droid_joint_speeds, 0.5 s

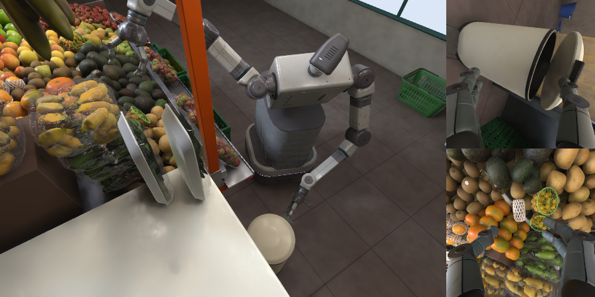R joints 71 142 -24 61 -67 93 51, 322 -779 1194, 38 -47 -80, 27 88 -39, 74, tips 0 -46 146, 12 45 146, -12 45 146. L joints 51 15 -80 70 -52 -19 -84, 610 -132 345, 62 -60 -50, 44 -26 86, 126, tips 0 74 146, 12 -74 147, -12 -74 147. Torso joints 13. Camera 1116 -507 1674, -62 4 -79, 12 99 -4

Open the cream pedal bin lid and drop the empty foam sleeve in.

[0.00, 0.00, 0.00, 0.00, 0.00, 0.00, 0.00, 0.41, 0.000, 0.000, 0.000, 0.000, 0.000, 0.000, 0.000, 0.000, 0.000, 0.50, 0.01, -0.35, 0.51, 0.99, -0.48, -0.54, 0.00, 0.000, 0.002, -0.001, 0.000, 0.000, 0.000, 0.000, 0.000, 0.000, 0.000]
